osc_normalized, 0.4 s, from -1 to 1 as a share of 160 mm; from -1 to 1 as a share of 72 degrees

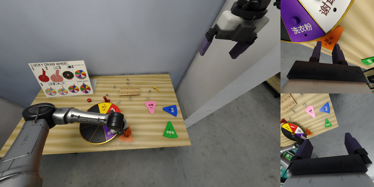R 582 -202 546, 0 0 -100, 0 -100 0, 94. L 351 160 93, 0 0 -100, 56 -83 0, 34. Base. Head 11 56. Camera 230 13 737, 55 10 -83, 18 -98 0

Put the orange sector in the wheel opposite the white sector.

[0.000, 0.000, 0.000, 0.000, 0.000, 0.000, -1.00, 0.007, -0.112, -0.087, 0.000, 0.001, 0.017, 0.28, 0.000, 0.000, 0.000, 0.000, 0.000]
